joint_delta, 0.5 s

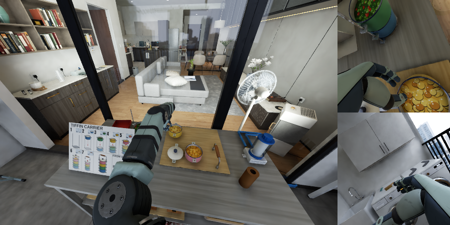R joints 33 134 76 122 -66 12 0, 301 -588 340, 98 20 -6, 21 -97 10, 81, tips 13 -10 103, 18 89 104, 3 90 105, -11 90 102. L joints 108 46 -1 41 27 -60 103, 478 630 99, 56 -8 -82, 81 -12 57, 24, tips 12 -21 104, 20 -57 106, 5 -58 105, -9 -34 55. Torso joints 748. Base. Head 56 34. Camera 101 74 700, 46 69 -56, 83 -56 0

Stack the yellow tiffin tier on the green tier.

L425510545465464513523501t500500500i500500500m500500500r500500500 B500500500
